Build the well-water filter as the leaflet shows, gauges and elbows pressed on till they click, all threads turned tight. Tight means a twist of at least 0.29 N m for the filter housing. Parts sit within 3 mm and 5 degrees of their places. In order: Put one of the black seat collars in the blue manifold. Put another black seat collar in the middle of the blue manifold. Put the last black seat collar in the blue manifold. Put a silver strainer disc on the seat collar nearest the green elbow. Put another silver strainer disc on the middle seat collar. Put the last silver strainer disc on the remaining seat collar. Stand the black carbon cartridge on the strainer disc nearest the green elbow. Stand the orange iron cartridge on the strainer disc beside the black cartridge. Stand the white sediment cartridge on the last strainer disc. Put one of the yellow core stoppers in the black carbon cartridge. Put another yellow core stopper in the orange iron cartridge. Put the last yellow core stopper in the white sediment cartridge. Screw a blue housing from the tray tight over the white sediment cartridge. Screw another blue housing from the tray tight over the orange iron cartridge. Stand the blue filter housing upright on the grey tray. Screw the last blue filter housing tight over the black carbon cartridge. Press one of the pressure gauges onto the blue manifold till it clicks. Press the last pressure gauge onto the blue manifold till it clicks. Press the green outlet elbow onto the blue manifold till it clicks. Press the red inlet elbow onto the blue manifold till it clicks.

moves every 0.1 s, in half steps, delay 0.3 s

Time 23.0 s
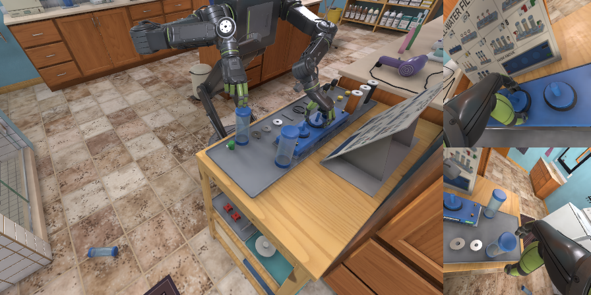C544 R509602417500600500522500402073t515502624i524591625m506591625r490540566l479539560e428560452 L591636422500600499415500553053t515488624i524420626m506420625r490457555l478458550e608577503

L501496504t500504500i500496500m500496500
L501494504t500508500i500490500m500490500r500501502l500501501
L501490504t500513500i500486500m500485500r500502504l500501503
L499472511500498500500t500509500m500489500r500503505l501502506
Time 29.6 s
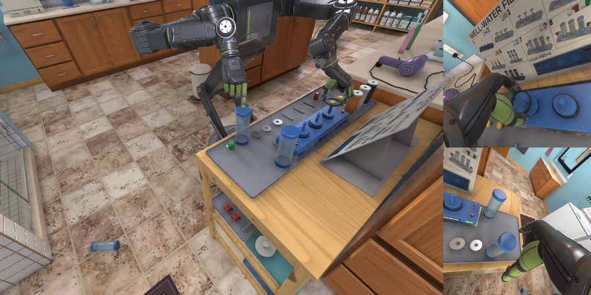C544 R509602417500600500522500402071t515488623i515605624m506543575r490540566l479539560e428560452 L609620436502600498411502545053t515489625i523421625m506422625r490457556l478458551e627559513

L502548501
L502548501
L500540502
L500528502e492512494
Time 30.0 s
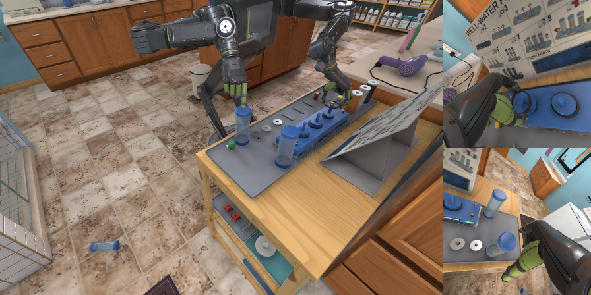C544 R509602417500600500522500402071t515488623i515605624m506543575r490540566l479539560e428560452 L609626436500600500411500545053t514489624i523421625m506422626r490457556l478458551e626563513

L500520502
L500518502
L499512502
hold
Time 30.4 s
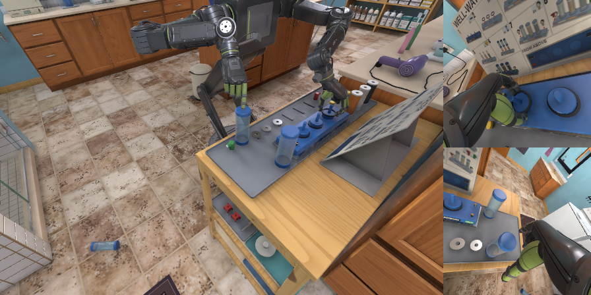C544 R509602417500600500522500402071t515488623i515605624m506543575r490540566l479539560e428560452 L610634436500600500411500545053t514489624i523421625m506422626r490457556l478458551e625567512

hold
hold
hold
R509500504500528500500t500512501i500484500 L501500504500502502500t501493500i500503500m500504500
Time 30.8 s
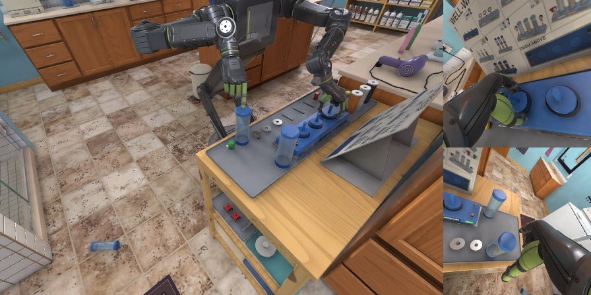C544 R509602417500600500522500402071t515488623i515605624m506543575r490540566l479539560e428560452 L610636436500600500411500545053t514489624i523422625m506422625r490457556l478458551e625568512

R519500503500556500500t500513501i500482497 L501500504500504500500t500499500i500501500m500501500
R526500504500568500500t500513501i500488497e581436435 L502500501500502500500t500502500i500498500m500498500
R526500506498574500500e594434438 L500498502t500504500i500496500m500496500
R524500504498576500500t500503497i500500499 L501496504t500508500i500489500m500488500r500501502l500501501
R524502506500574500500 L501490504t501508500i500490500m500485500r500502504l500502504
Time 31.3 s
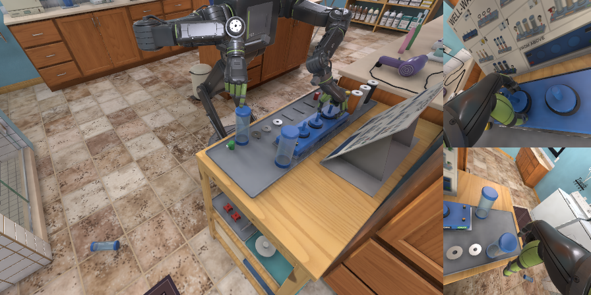C544 R512603417500600501488501401049t515502626i515587622m506543575r490540566l479539560e439551442 L610636436500600500412500547055t514491625i524421625m506422625r490457556l478458551e625568512

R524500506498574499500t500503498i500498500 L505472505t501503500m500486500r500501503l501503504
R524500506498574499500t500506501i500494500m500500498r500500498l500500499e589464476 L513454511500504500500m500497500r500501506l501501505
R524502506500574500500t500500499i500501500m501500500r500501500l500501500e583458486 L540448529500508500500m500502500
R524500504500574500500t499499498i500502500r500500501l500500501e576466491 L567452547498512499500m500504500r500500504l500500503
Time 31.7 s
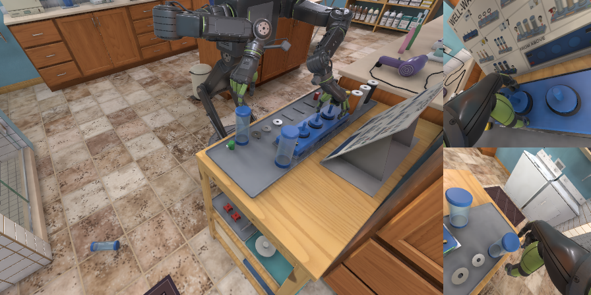C544 R517603418500600500436500423045t515505623i515587621m506543575r490540566l479539560e460542432 L610634436500600500412500547076t515499625i524410626m506406625r490459559l478460554e626567513

R526500506498574499500t498498497i500503500m500500501r500500501l500500501e564484492 L580454557498516499500r500500502
R524500506498574499500t498500498e551502491 L582454556500518500500r500500502l500500502
R520506505500574498500t500500499e541510492 L582460558500516500500
R517512502500570498500e533512494 L582468558500516498500l501500501
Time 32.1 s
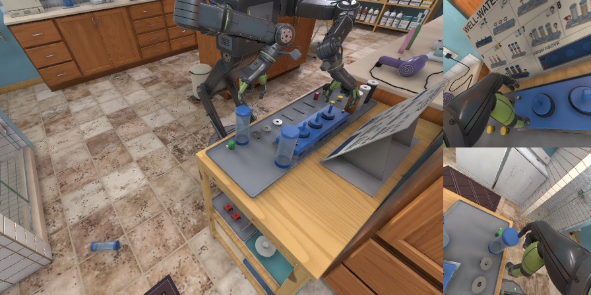C544 R523604419500600500405500470043t514506621i515587621m507543574r490540566l479539560e477535430 L623623445501600499416501554074t515498625i524409625m506409625r490459564l478461558e638559526

R513528503500550498500 L587478559500518498500
R511550503500526500500t501500500 L587488561500518500500e534496595
R507574502500510500500 L589488560500518500500e525492593
R502594501 L589490560500518498500e517496586
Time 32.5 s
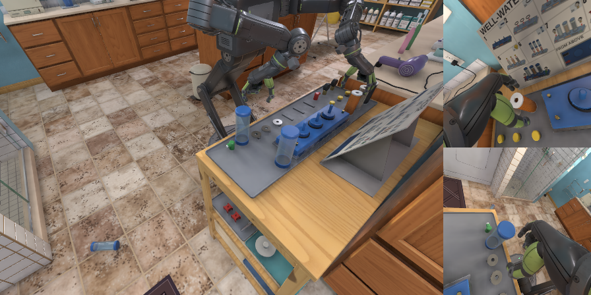C544 R527610419500600500402500521043t514507620i515587621m506543574r490540566l479539560e484538428 L644616459501600499425502566074t515498625i524409625m506409625r490459566l479461560e648556546

R498600500 L585494559500516498500e511504580
R500588500e517554492 L579488553498514499500
R498570500 L560492541498512500500
R498546500 L540492527500508498500
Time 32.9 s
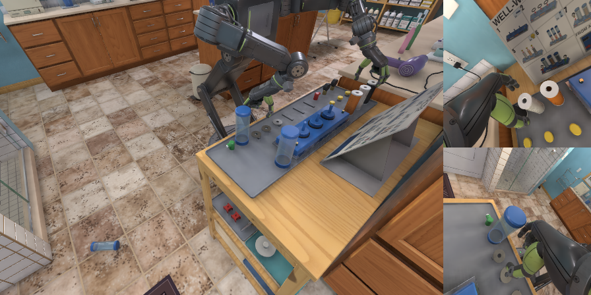C544 R528628419499600500403499524043t515507620i515587621m506543574r490540566l479539560e489547426 L661615471502600498434503575074t515498625i524409625m506409625r490459566l479461560e653555566

R498522500 L518496514500504498500
hold
L499498502
R499498502
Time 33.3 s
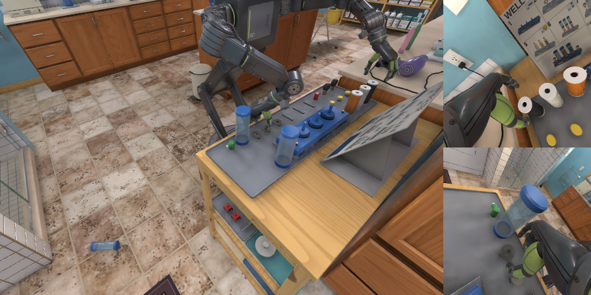C544 R528639419499600500403499524043t515507620i515587621m506543574r490540566l479539560e491555425 L671614477502600497439504579074t515498625i524409625m506409625r490459566l479461560e653555574

hold
hold
R498498500
hold
hold
hold
R498498500
R498498499 L496496499
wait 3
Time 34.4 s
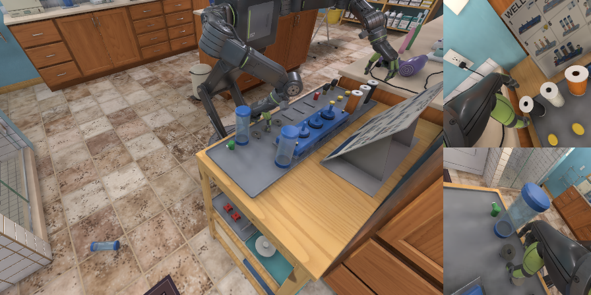C544 R528639419499600500403500524043t515507620i515587621m506543574r490540566l479539560e491555425 L671614477502600497439504579074t515498625i524409625m506409625r490459566l479461560e653555574

R501516504t500504494i500495492
R503532503500500498500t500505492
R503538503t500504492i500496492
R502534501t501504493i501496493
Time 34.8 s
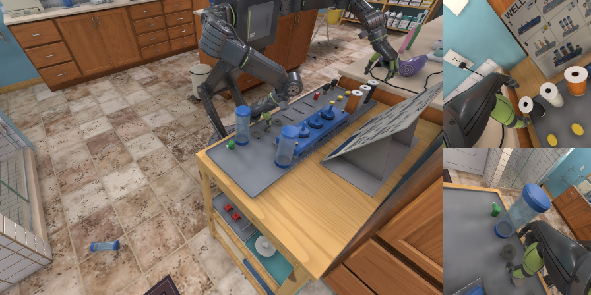C544 R528641419500600500403500524041t515508619i515585619m506543574r490540566l479539560e491555425 L671614477502600497439504579074t515498625i524409625m506409625r490459566l479461560e653555574

R500524502t501505494i501496495
R498514500t501505496i501496497
Rt501505498i501496499
Rt501505499i501495500
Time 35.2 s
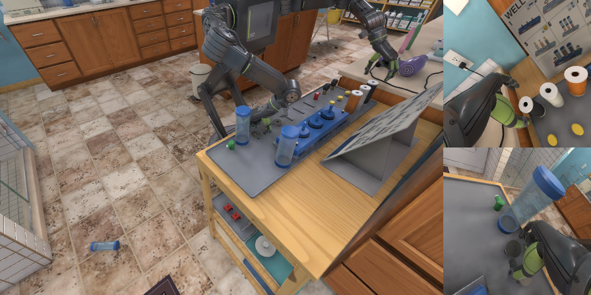C544 R529648420500600500403500524032t516514609i516579609m506543574r490540566l479539560e494560425 L671614477502600497439504579074t515498625i524409625m506409625r490459566l479461560e653555574

R499498502t500505500i500495500
Rt500503500i500495500
Rt500498500i500499500
Rt500501499i500498499m500500499r500500499l500500499
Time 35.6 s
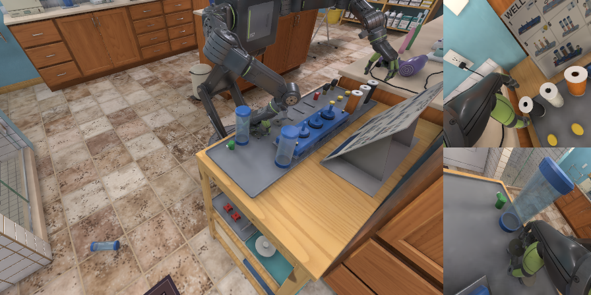C544 R529649419500600500403500524023t517520606i517573607m506543574r490540566l479539560e494560425 L671614477502600497439504579074t515498625i524409625m506409625r490459566l479461560e653555574

Rt500503499i500497499m500500497r500500497l500500497
Ri500496499
R498496500t500504499i501495499m500500497r500500497l501500497
R498476500t500505499i501494499m500500497r500500497
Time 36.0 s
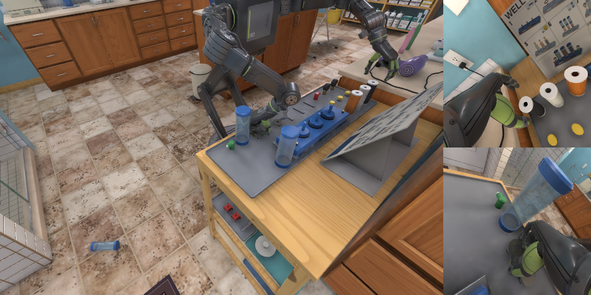C544 R529649420500600500403500524022t516520606i517572607m506543573r490540565l479539559e494560425 L671614477502600497439504579074t515498625i524409625m506409625r490459566l479461560e653555574

R497450503t500506498i501493498m500500497r500500497l501501498
R499424502t500507498i501492498m500500497r500500497l500501498
R498406500
R496398501m500500497r500501497l500500498e479446505
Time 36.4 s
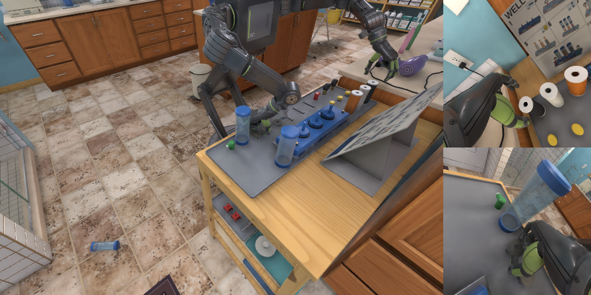C544 R529646420500600500403500524022t517520607i517572608m506543570r490540562l479539556e492557425 L671614477502600497439504579074t515498625i524409625m506409625r490459566l479461560e653555574

R499400502e485446508
R508420500500494502500m500500497l500501498
R517444496500482502500i501492497m500501498r499501498
R529472493500464500500
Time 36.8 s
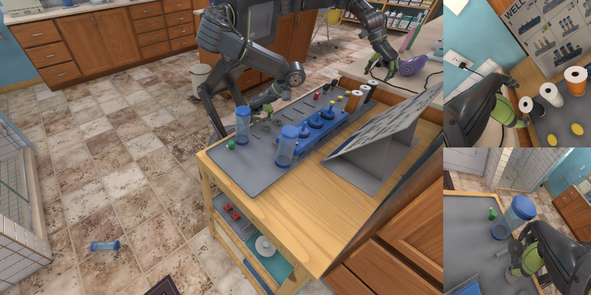C544 R529625419501600499403501524022t517521607i517571608m506543566r490541558l479540553e487546426 L671614477502600497439504579074t515498625i524409625m506409625r490459566l479461560e653555574

R539494490500448500500
R543504491500440502500m500501499r500502499l500501499
R545508491500440502500
R547508488498440500500
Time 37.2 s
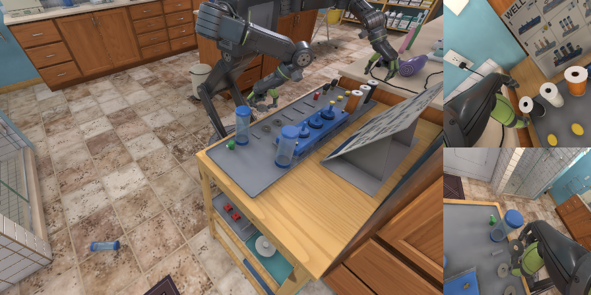C544 R534615418501600500400501503022t517521607i517571608m506544564r490542556l478541552e492542427 L671614477502600497439504579074t515498625i524409625m506409625r490459566l479461560e653555574

R545508489498440499500
R545508489500440500500
R545508489500440500500e520490505
R545508489500440500500e516492504
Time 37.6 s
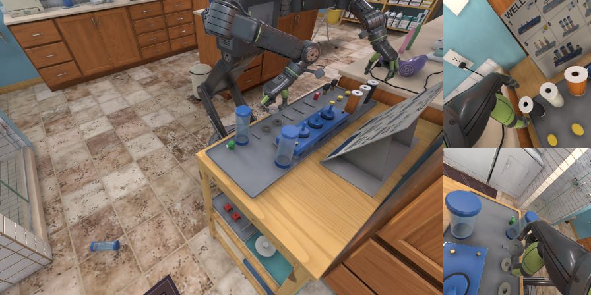C544 R544618416500600500409500458023t517521607i517571608m506545563r490543556l478542551e498542428 L671614477502600497439504579074t515498625i524409625m506409625r490459566l479461560e653555574

R545506489498442500500
R545508489500442498500
R545510489500440498500
R544510487500440500500
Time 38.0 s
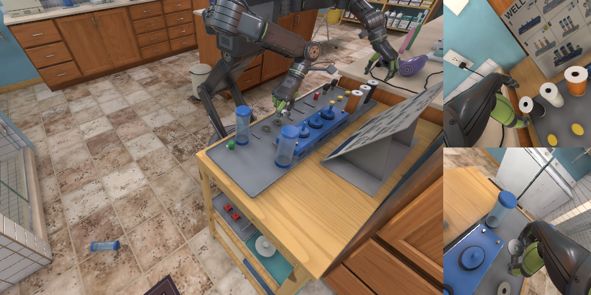C544 R555620413500600500438500422023t517521607i517571608m506545563r490543556l478542551e502541429 L671614477502600497439504579074t515498625i524409625m506409625r490459566l479461560e653555574

R544508487500442500500
R538506488500448498500
R531504492500456498500
R517502496500474498500
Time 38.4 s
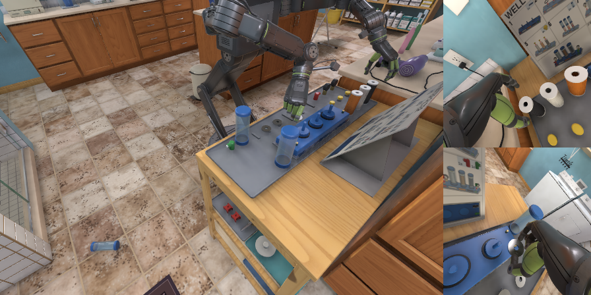C544 R566622410500600501479501402023t517521607i517571608m506545563r490543556l478542551e502542429 L671614477502600497439504579074t515498625i524409625m506409625r490459566l479461560e653555574

hold
hold
hold
hold
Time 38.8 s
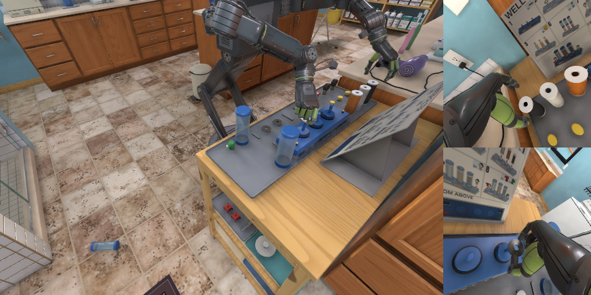C544 R572623409500600500506500400023t517521607i517571608m506545563r490543556l478542551e500542428 L671614477502600497439504579074t515498625i524409625m506409625r490459566l479461560e653555574

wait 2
R496500501498500492500
R496504501499500486500
R496506499500500484500
R496508501501500485500
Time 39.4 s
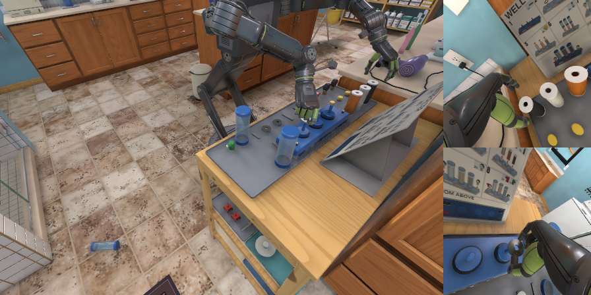C544 R572624409503600500505499400023t517521607i517571608m506545563r490543556l478542551e499543428 L671614477502600497439504579074t515498625i524409625m506409625r490459566l479461560e653555574

R496514501500500490500
R498522500
R498534500
R498542500e514516499
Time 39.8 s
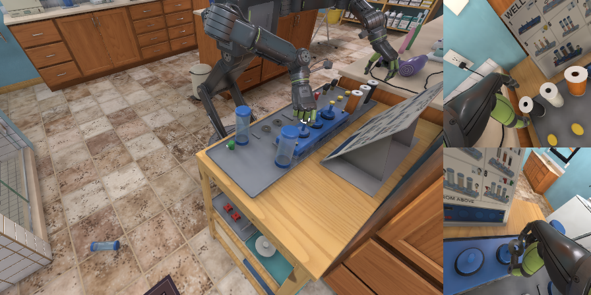C544 R571626409513599499505499400023t517521607i517571608m506545563r490543556l478542551e495545427 L671614477502600497439504579074t515498625i524409625m506409625r490459566l479461560e653555574

R498536500e516514500
R498524500e510514500
R498512500e504510499
hold
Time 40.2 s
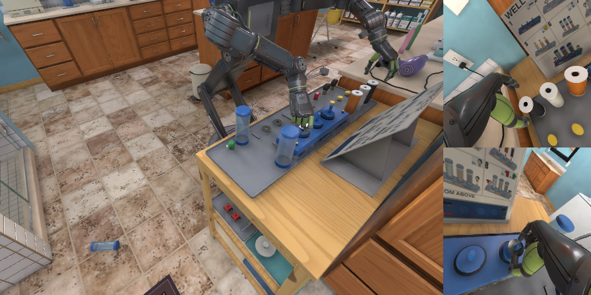C544 R571634408513599499505499400023t517521607i517571608m506545563r490543556l478542551e498549427 L671614477502600497439504579074t515498625i524409625m506409625r490459566l479461560e653555574

hold
hold
Rt500503499i501496498
R498500500500502500500t501500500i500499500
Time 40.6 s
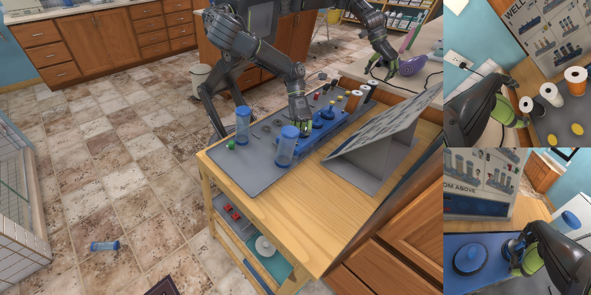C544 R572636408513599499505499400023t517521607i517571608m506545563r490543556l478542551e498550427 L671614477502600497439504579074t515498625i524409625m506409625r490459566l479461560e653555574

Rt500498500i500502500
R498498500t499496500i499505500
R498496500t498491505i498512506m500499503r500499502l500499501
R497490503t499489512i499514513m500499507r500496504l501498505
R491474506t499490512m500498507r500499505l500499503
R482464511500502502500m500500506r500499503l501499505
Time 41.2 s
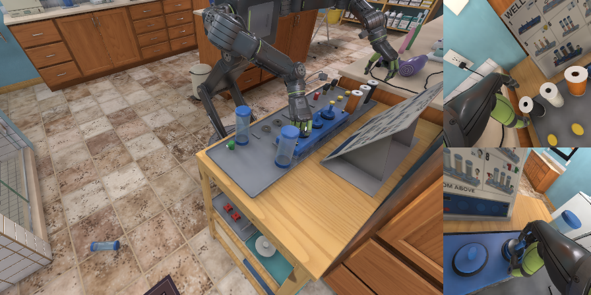C544 R572636408513599499504499400028t516517607i516575609m506545563r490543556l478542551e498550427 L671614477502600497439504579074t515498625i524409625m506409625r490459566l479461560e653555574

R457478525501506506500t498498502i500500501m500500504r500501504l501499504
R430498542500508510500t499500500m500500503
R415512550500508510500t501500500m500500502r500500503l500499502e453518495
R414520552502508510500t501500500r500500502e452528495
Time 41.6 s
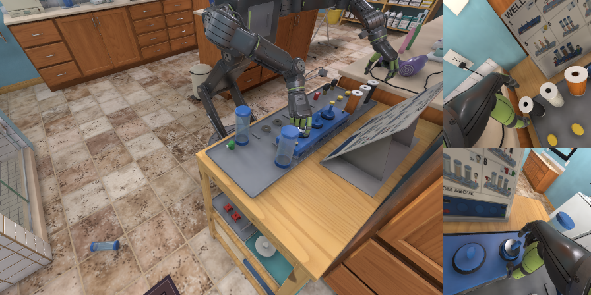C544 R569631410512599499503499400045t515506620i515588621m506544571r490541561l478540556e494547427 L671614477502600497439504579074t515498625i524409625m506409625r490459566l479461560e653555574

R419528549502508510500l500500501
R428532542500508510500r500499501
R446528532502506508500r500499501e479528499
R465520523e477530499
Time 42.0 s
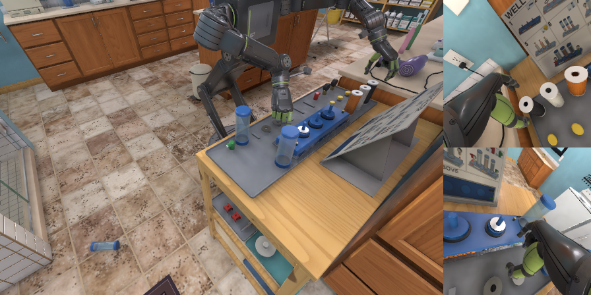C544 R551634421505600499497500400044t515506620i515588621m506544574r490541565l478539559e484550426 L671614477502600497439504579074t515498625i524409625m506409625r490459566l479461560e653556574

R481508513500502502500e485522499
Re500506500
hold
hold
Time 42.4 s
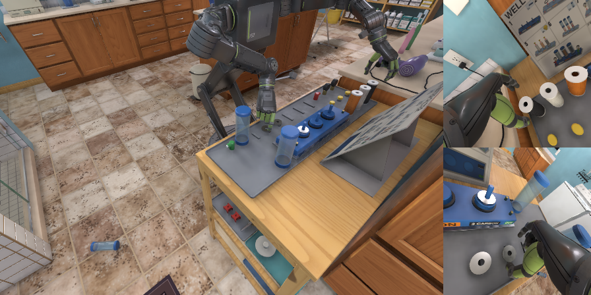C544 R540639427500600500493500400044t515506620i515588621m506544574r490540566l479539559e480556426 L671614477502600497439504579074t515498625i524409625m506409625r490459566l479461560e653555574

hold
hold
R499516502t500504494i500495492
R500532502500498500500t500505492
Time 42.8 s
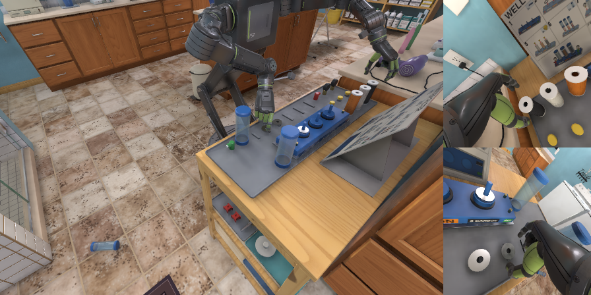C544 R540639427500600500493500400044t515506620i515588621m506544574r490540566l479539559e480556426 L671614477502600497439504579074t515498625i524409625m506409625r490459566l479461560e653555574

R500538502t500505492i500496492
R500534502t501505493i501496493
R500524502t501505494i501495495
R498512500t501504496i501495497
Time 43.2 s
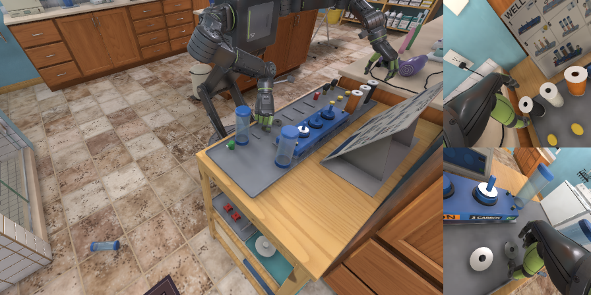C544 R540645428500600500493500400036t515512612i515582613m506544574r490540566l479539559e482559425 L671614477502600497439504579074t515498625i524409625m506409625r490459566l479461560e653555574

R498504500t500505498i500495499
R498500500t500505499i500495500
Rt501505500i501495500
Ri501495500
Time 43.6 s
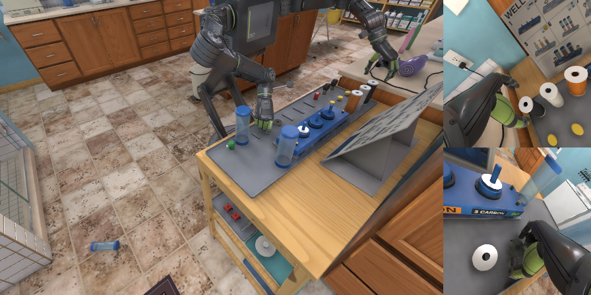C544 R540649428500600500493500400027t516518606i516575607m506544574r490540566l479539559e483561425 L671614477502600497439504579074t515498625i524409625m506409625r490459566l479461560e653555574

Rt500499500i500499500
Rt500502499i500497499m500500498r500500498l500500498
Rm500500497r500500497
Rt500504499i500496499m500500497r500500497l501500497
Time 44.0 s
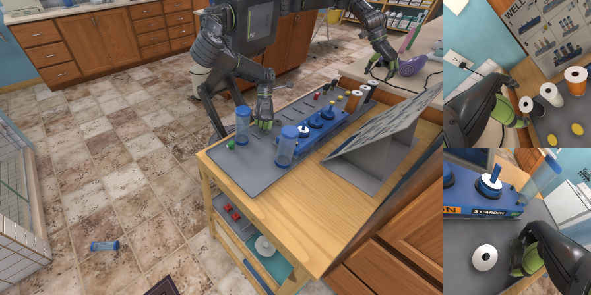C544 R540649428500600500493500400023t516520606i517572608m506544573r490540565l478539559e483561425 L671614477502600497439504579074t515498625i524409625m506409625r490459566l479461560e653555574

R500496500t500504499i501495499m500500497r500500497
R508480500m500500497r500501498l501501498
R522460499500498500500m500500497r500501498l500501498
R550448496500496500500
R577444493500494500500t500505499i501494498m500500497r500501498l500500498
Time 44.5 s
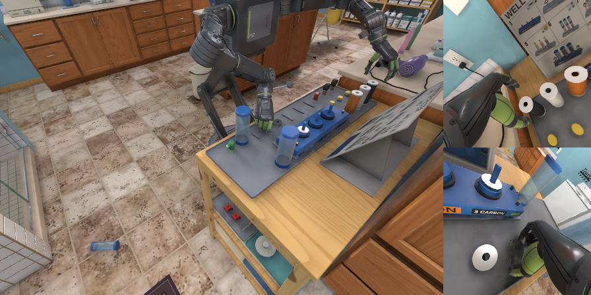C544 R541648428500600500493500400022t517521606i517572608m506544570r490540562l479539556e484560425 L671614477502600497439504579074t515498625i524409625m506409625r490459566l479461560e653555574

R589442493498494500500t500506498i501492497r500501497l500501498
R591442492498494500500
R593444492500494500500t500507498m500501498r499501498l500501498
R593448492500494498500
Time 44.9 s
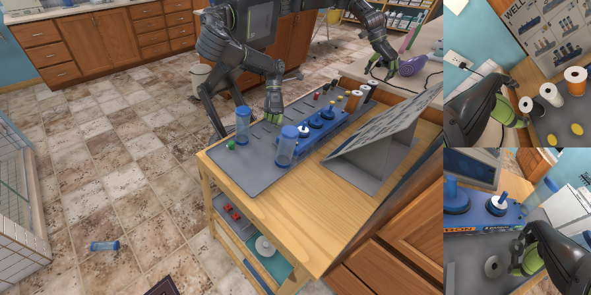C544 R554638426500600500497500400022t517521607i517572608m506544566r490541559l479540554e494554426 L671614477502600497439504579074t515498625i524409625m506409625r490459566l479461560e653555574

R593458492500492498500
R589472493500492500500m500500499r500501499
R571484495
R547494497500496498500
